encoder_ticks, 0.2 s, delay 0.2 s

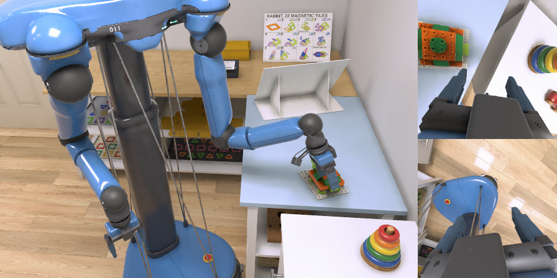R joints -2 -42 128 0 -86 2, 180 -212 774, 0 0 -100, 0 -100 0, 94. L joints 32 1 117 0 -95 35, 440 444 900, 33 21 -92, 88 -41 22, 80. Torso joints 686. Base. Camera 960 -352 1756, -68 42 -60, 56 83 -5
2025,1571,3506,2048,1067,2071,94,2417,2058,3384,2049,962,2446,80,686,0,0,2048

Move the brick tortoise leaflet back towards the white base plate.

2024,1571,3506,2048,1067,2072,94,2529,2057,3431,2041,890,2316,80,686,0,0,2048
